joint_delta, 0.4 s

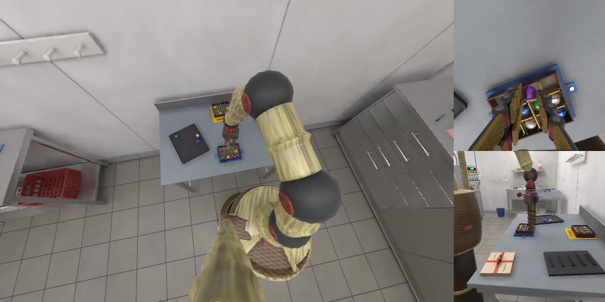R joints -35 21 45 92 1 21 29, 436 285 75, -1 0 -100, 8 -100 0, 23. Torso joints 414. Base. Camera 32 209 999, 35 8 -93, 24 -97 0

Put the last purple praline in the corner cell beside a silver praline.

R535505513507483477480498 B500500500
